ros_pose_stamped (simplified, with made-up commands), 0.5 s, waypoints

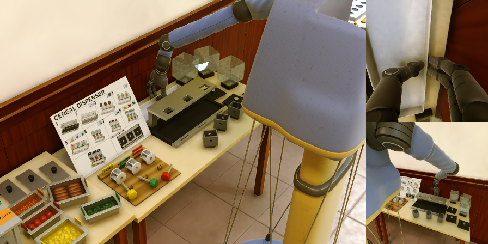R 941 -230 33, 25 -1 -97, 97 -5 25, 8, tips 0 -18 177, 15 13 179, -15 13 179. Base. Camera -559 1402 1522, 50 -62 -60, -78 -63 1
pose: {position: {x: 0.9413, y: -0.2303, z: 0.0328}, orientation: {x: 0.718, y: 0.684, z: 0.086, w: 0.091}}
gripper: {position: 0.0085}
thumb: {thumb_x: 0.0000, thumb_y: -0.0176, thumb_z: 0.1770}
index: {index_x: 0.0152, index_y: 0.0134, index_z: 0.1785}
middle: {middle_x: -0.0152, middle_y: 0.0134, middle_z: 0.1785}
base: {forward: 0.0000, left: 0.0000, turn_left: 0.000}

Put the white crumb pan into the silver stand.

pose: {position: {x: 0.9408, y: -0.2301, z: 0.0298}, orientation: {x: 0.720, y: 0.682, z: 0.088, w: 0.093}}
gripper: {position: 0.0000}
thumb: {thumb_x: 0.0000, thumb_y: -0.0088, thumb_z: 0.1749}
index: {index_x: 0.0152, index_y: 0.0058, index_z: 0.1766}
middle: {middle_x: -0.0152, middle_y: 0.0059, middle_z: 0.1766}
base: {forward: 0.0000, left: -0.0001, turn_left: 0.000}
